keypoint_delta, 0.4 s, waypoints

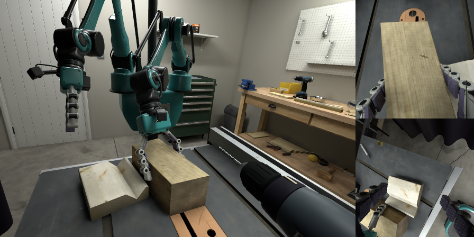R -273 211 442, 14 89 -44, -51 45 73, 116. L -13 303 418, 31 87 -40, -79 0 -61, 94. Camera 358, 2 34 94, 100 -7 0

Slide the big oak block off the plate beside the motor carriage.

R500500499 L500490499508501506493500494
